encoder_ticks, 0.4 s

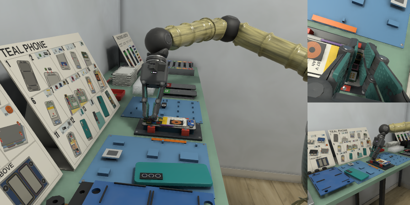R joints 108 17 82 99 -56 -58 -36, 631 237 56, -18 49 -86, 94 35 1, 14. Torso joints 442. Camera 309 859 338, 42 -84 -34, -89 -46 4
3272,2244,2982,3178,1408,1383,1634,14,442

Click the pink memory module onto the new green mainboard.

3267,2242,2976,3178,1405,1388,1632,8,442
